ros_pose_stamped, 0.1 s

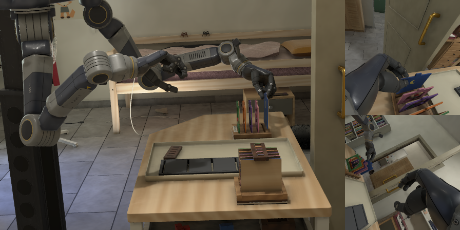R 516 -208 1112, 69 33 -64, 23 75 63, 36, tips 15 21 124, 24 72 126, 6 72 126, -10 40 66, -21 39 60. L 679 223 970, 21 -73 -65, -96 -28 -1, 0, tips 15 -40 125, 24 -55 125, 6 -54 126, -10 -43 56, -22 -42 51. Base. Camera 1021 -1679 1446, -32 91 -27, 95 32 -6
right_pose: {position: {x: 0.5156, y: -0.2080, z: 1.1115}, orientation: {x: 0.231, y: 0.876, z: 0.271, w: 0.324}}
right_gripper: {position: 0.0361}
right_thumb: {thumb_x: 0.0150, thumb_y: 0.0212, thumb_z: 0.1245}
right_index: {index_x: 0.0239, index_y: 0.0721, index_z: 0.1258}
right_middle: {middle_x: 0.0059, middle_y: 0.0724, middle_z: 0.1256}
right_ring: {ring_x: -0.0099, ring_y: 0.0401, ring_z: 0.0658}
right_little: {little_x: -0.0213, little_y: 0.0388, little_z: 0.0598}
left_pose: {position: {x: 0.6792, y: 0.2227, z: 0.9705}, orientation: {x: 0.725, y: -0.547, z: 0.336, w: 0.250}}
left_gripper: {position: 0.0000}
left_thumb: {thumb_x: 0.0145, thumb_y: -0.0396, thumb_z: 0.1249}
left_index: {index_x: 0.0238, index_y: -0.0547, index_z: 0.1253}
left_middle: {middle_x: 0.0061, middle_y: -0.0541, middle_z: 0.1258}
left_ring: {ring_x: -0.0100, ring_y: -0.0433, ring_z: 0.0557}
left_little: {little_x: -0.0219, little_y: -0.0422, little_z: 0.0508}
base: {forward: 0.0000, left: 0.0000, turn_left: 0.000}

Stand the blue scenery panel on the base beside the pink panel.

right_pose: {position: {x: 0.5154, y: -0.2078, z: 1.1117}, orientation: {x: 0.231, y: 0.876, z: 0.271, w: 0.324}}
right_thumb: {thumb_x: 0.0152, thumb_y: 0.0211, thumb_z: 0.1244}
right_index: {index_x: 0.0238, index_y: 0.0722, index_z: 0.1258}
right_middle: {middle_x: 0.0058, middle_y: 0.0732, middle_z: 0.1255}
right_little: {little_x: -0.0207, little_y: 0.0387, little_z: 0.0598}
left_pose: {position: {x: 0.6720, y: 0.2236, z: 0.9665}, orientation: {x: 0.717, y: -0.540, z: 0.355, w: 0.263}}
left_thumb: {thumb_x: 0.0148, thumb_y: -0.0496, thumb_z: 0.1218}
left_index: {index_x: 0.0227, index_y: -0.0498, index_z: 0.1236}
left_middle: {middle_x: 0.0057, middle_y: -0.0487, middle_z: 0.1234}
left_ring: {ring_x: -0.0101, ring_y: -0.0435, ring_z: 0.0556}
left_little: {little_x: -0.0212, little_y: -0.0413, little_z: 0.0515}
base: {forward: 0.0000, left: -0.0002, turn_left: 0.000}
